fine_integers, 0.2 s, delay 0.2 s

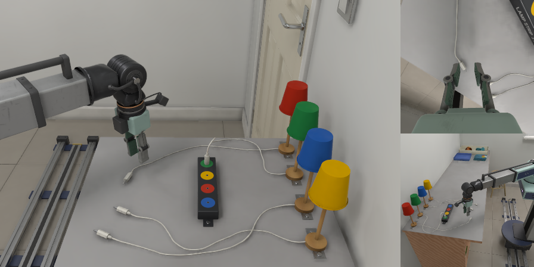R 618 471 83, 3 4 -100, 73 -68 0, 32. Camera 779 -328 692, 0 83 -56, 100 1 1
61821,47130,8279,-28619,-12402,-692,3173

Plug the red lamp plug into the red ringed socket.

59153,46571,5391,-27640,-16754,2937,3176
